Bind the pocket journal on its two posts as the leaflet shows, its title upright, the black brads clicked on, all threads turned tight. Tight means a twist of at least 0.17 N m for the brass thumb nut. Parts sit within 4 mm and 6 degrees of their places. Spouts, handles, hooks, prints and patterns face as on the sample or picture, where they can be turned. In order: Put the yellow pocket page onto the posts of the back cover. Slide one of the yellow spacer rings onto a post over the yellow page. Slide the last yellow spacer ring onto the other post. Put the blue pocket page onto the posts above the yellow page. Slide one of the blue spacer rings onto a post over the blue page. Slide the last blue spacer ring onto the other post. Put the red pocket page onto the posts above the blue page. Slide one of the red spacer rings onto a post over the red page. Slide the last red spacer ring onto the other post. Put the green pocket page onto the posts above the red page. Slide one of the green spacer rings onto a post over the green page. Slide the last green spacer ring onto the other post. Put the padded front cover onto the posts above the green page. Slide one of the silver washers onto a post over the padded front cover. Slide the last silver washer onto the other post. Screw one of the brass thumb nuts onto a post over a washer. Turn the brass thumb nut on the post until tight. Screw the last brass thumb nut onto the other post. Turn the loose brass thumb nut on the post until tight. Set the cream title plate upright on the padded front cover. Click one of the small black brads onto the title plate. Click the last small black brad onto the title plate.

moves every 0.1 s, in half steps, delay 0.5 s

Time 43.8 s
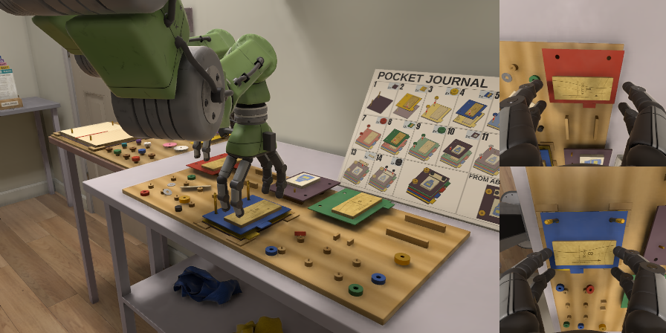C519 R503580430501600499569500572089t518447647i518552647m482552647r482448647e482518355 L483579509500600500570500571120t518568647i518432647m482432647r482568647e437513447

R511502465495488496500t500509489i500489498m500489498r500510498
R512502464494488494500t500511489i500494499m500494499r500506499
R512504464496488493500t500510492i500495499m500495499r500505499
R512506464496488493500t500507497
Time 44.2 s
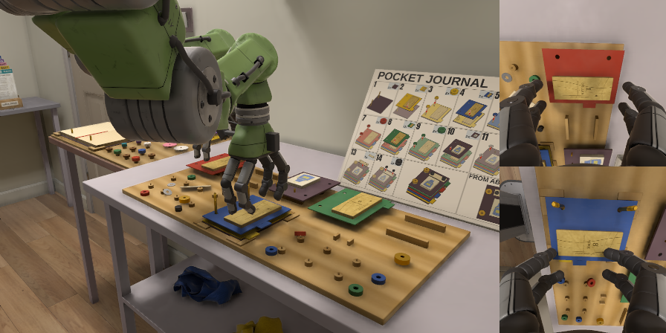C519 R505580425504600497565500576066t518455646i518536638m482536638r482464638e482518352 L483579509500600500570500571120t518568647i518432647m482432647r482568647e437513447

R512504464496488493500t500505499
R511504465496488493500t500505500r500501500
R511506465496488493500t500505500i500499500m500499500r500501500
R510506468497488495500t500505498i500495498m500495498r500504498
